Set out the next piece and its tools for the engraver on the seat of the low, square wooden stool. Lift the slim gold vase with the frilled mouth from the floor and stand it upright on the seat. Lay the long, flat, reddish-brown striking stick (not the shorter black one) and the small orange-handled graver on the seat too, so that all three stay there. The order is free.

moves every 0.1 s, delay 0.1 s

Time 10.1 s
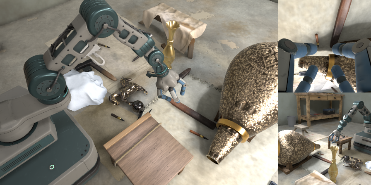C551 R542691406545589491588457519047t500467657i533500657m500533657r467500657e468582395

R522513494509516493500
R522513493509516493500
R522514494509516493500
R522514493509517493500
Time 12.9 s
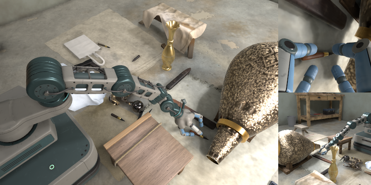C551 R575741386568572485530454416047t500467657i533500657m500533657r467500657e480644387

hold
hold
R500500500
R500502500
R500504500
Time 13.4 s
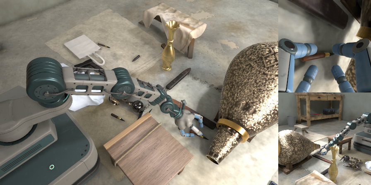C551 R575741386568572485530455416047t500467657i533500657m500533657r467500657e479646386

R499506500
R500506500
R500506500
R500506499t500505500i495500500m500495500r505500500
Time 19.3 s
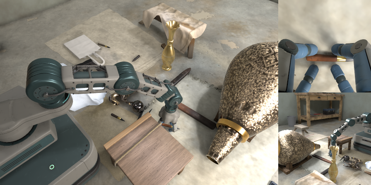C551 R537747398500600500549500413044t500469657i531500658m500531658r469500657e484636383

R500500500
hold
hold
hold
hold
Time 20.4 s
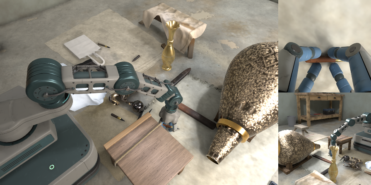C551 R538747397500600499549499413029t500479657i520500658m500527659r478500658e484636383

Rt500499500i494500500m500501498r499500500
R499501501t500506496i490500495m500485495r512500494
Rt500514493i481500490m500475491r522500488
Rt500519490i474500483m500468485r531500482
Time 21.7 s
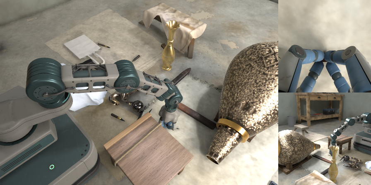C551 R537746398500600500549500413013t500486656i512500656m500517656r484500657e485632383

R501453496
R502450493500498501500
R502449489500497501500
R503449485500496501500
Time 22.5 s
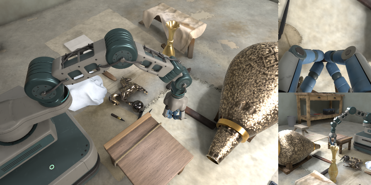C551 R540705389500600500558500418012t500486656i512500656m500517656r484500657e483597378

R500460459500491500500
R495468453500490500500
R491476448500490501500
R487485447499491501500
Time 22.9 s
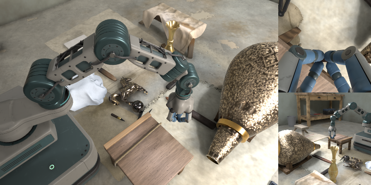C551 R540690375501600500566500425012t500486656i512500656m500517656r484500657e479584368

R484493446499491501500
R481497446500491501500
R480499445500492500500
R480500446500492500500
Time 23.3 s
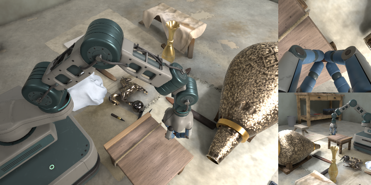C551 R533685350500600500577500436012t500486656i512500656m500517656r484500657e475577355

R478500447500492500500
R473500449500492501500
R467500453499491501500
R461501459499491500500
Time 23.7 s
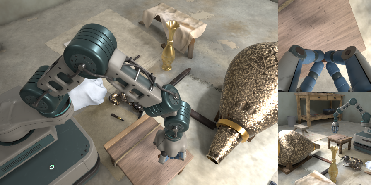C551 R523684328500600500584500446012t500486656i512500656m500517656r484500657e470572343

R461506467500493500500
R468516476500495500500
R479524484500496501500
R489525492
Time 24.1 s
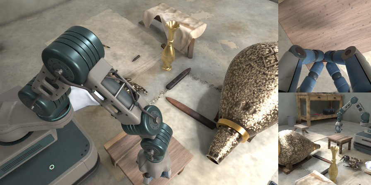C551 R508688314501600500590499456012t500486656i512500656m500517656r484500657e464569334

R496520498
R499510500
hold
hold
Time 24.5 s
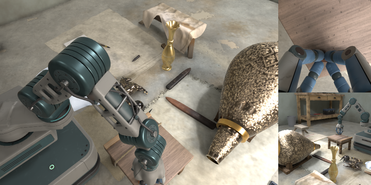C551 R505696312500600500590500457012t500486656i512500656m500517656r484500657e467572331

R500500500
R500502500
R501504500
R500505500
R500500500
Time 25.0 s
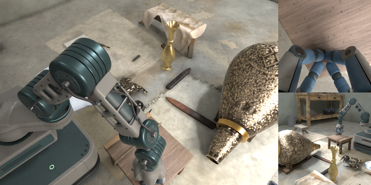C551 R505696311500600500590500457012t500486656i512500656m500517656r484500656e468573331

hold
hold
hold
hold
hold
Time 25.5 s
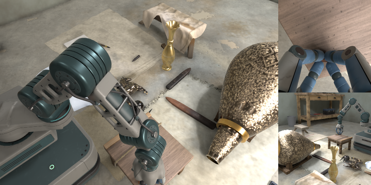C551 R505696311500600500590500457012t500486656i512500656m500517656r484500656e468573331

Rt500511494i482500489m500482490r519500489
Rt500504498i494500497m500494497r507500497
Rt500499500i501500500m500501500r499500500
Rt500497500i503500500m500503500r497500500
Rt500495500i505500500m500505500r495500500
Rt500486501i517500501m500515501r486500501
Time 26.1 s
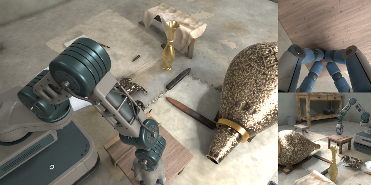C551 R505696311500600500590500457016t500484656i514500656m500519656r482500657e468572331

Rt500484501i518500501m500511501r487500501
Rt500491501i511500501m500506501r492500501
Rt500498500r498500500
hold
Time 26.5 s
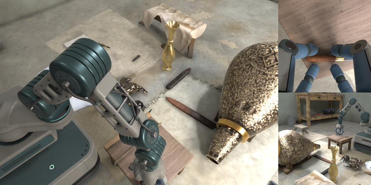C551 R505696311500600500590500457042t500469657i530500657m500530657r470500658e468573331

Rt500501500
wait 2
R500489501500500499500
R501476502501501498500t500494500i506500500m500506500r494500500
R504464508503503496500t500482500i518500500m500518500r482500500
R507460516504504494500t500471500i529500500m500529500r471500500
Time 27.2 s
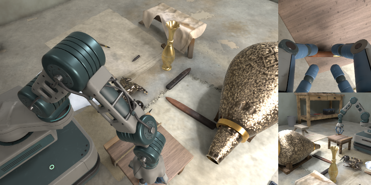C551 R505692312501600500590499457043t500469657i531500658m500531657r469500657e465570332

R513463528505505492500t500465500i535500500m500536500r464500500
R518473538507506492500t500467500i538500500m500538500r462500500
R521483545507506492500t500467500i536500500m500536500r464500500
R522490548507506492500i524500499r476500499
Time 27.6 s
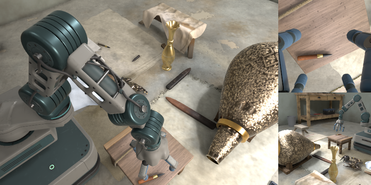C551 R512676325513599508586492449131t500424658i574500659m500575659r426500659e456562339

R523494549507506492500t500488499i513500499m500513499r487500499
R523494549507506491500i505500499r495500499
R523494549507505491500
R523494549507505491500
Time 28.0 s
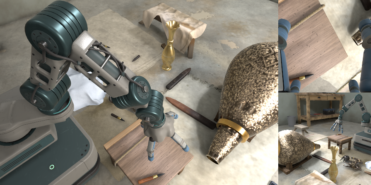C551 R522673346526595515579488441160t500407658i593500658m500593658r407500658e455561347

R523494549507505491500
R523495549507506491500
R523498549507506492500
R523501549508505492500
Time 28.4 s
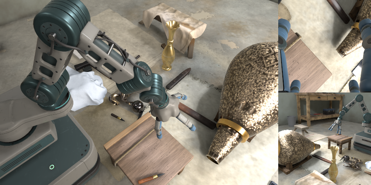C551 R532671366539590521572485433160t500407658i593500658m500594658r407500658e456562356

R523504549508505491500
R523508548508505491500
R522512549508505492500
R523515547509504492500
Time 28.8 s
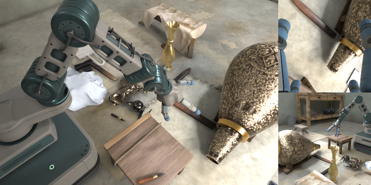C551 R542673387550582528565485426160t500407658i593500658m500594658r407500658e460566364

R522518547509504492500
R522520545509504492500
R521521547508504492500
R522521545509504492500
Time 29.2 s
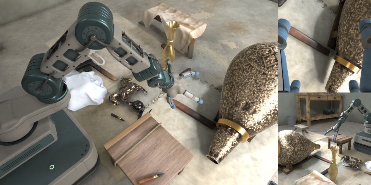C551 R552680407560572535559489420160t500407658i593500658m500594658r407500658e469575374

R521521546509504492500
R522521545509504492500
R521521546508504492500
R522522545508505492500
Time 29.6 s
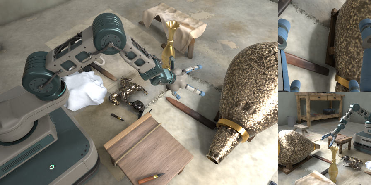C551 R561688426569561539554494416160t500407658i593500658m500594658r406500658e475589385

R521525545508504493500
R519530541508504493500
R515536530506503494500
R509541521504502496500
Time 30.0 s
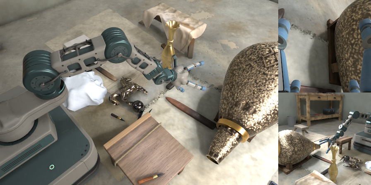C551 R570699444576549542548499412160t500407658i593500658m500594658r406500658e478609397

R505537509
R502529503501501498500
R502515498
R500507499
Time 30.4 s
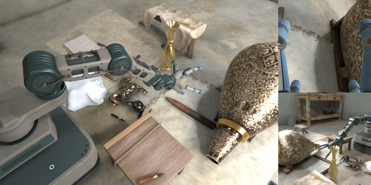C551 R572712448579546542547500412160t500407658i593500658m500594658r406500658e477628400

R500500499
hold
hold
R500512500
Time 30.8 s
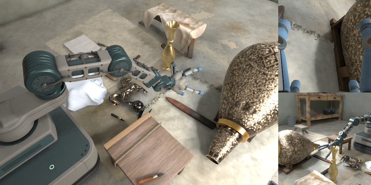C551 R572713448579545542547500412160t500407658i593500658m500594658r406500658e477630400

R500524500
R499530499
R500525499500500500500
R499520499
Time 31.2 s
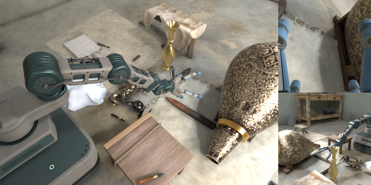C551 R572722448579546542547500412160t500407658i593500658m500594658r406500658e475639399

R499514498
R498508496498500503500
R495505491496501507500
R492502486494501511500
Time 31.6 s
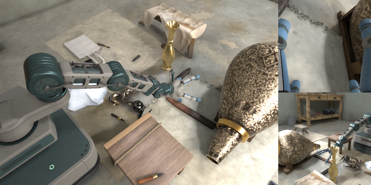C551 R571727447578547541547500412160t500407658i593500658m500594658r406500658e473647397

R489505481493501515500
R488506477492502516500
R488507475492503516500
R489507474492503515500r499500499
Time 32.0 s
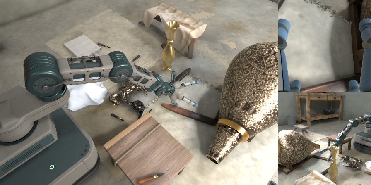C551 R566730438567567533544500410160t500407658i594500658m500594658r407500658e477635397

R491507473493503513500
R491507472494503512500
R491506472495503511500r498500499
R493505471496503510500
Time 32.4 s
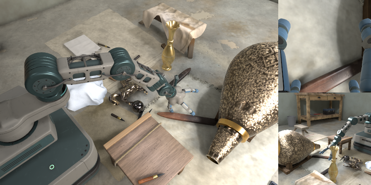C551 R562733427555580524540500409160t500407658i594500658m500594658r407500657e480629395

R494505472496503509500
R494505475497503508500
R495502479497503506500t500505500i495500500m500495500r505500500
R498491489498502504500
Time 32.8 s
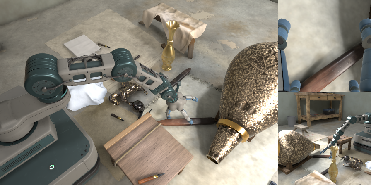C551 R559735417546587518537500407160t500407658i594500658m500594658r407500657e482626390

R500480499t500509500i490500500m500490500r511500501
R503474502497497499500t500511499i489500499m500490499r512500500
R506476498493493498500t500511500i489500500m500490500r512500500
R508486492490489497500t500511500i489500500m500490500r510500500
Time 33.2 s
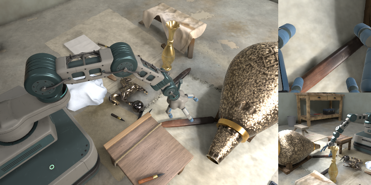C551 R559727414545588515538497408143t500420657i581500658m500582658r420500658e483619390

R510497488488488497500t500512500i489500500m500489500r511500500
R510503485487487497500t500511500i489500500m500489500r511500500
R510503485488487496500t500511500i489500500m500490500r511500500
R510503485488487496500t500511500i489500500m500489500r511500500
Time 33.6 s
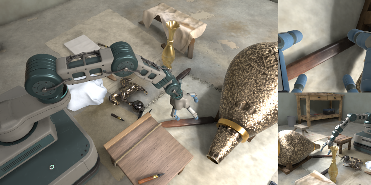C551 R563726409546588508553480418116t500434658i568500658m500569658r432500658e483618390

R509503486489488496500t500505500i490500500m500489500r510500500
R508502489491491497500t500504500i496500500m500496500r504500500
R505501493494494498500i496500500m500496500r503500500
R502501497497497499500t500503500r503500500
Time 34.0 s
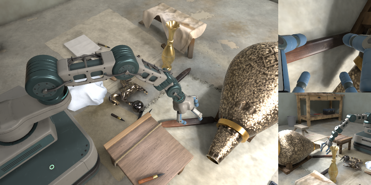C551 R567727404549587503563467430099t500441658i559500658m500560658r442500658e484621388

Rt500507499i490500499m500490499r510500499
Rt500502499i497500499m500497499r503500499
Rt500498500i501500500m500500499r498500500
Rm500503500
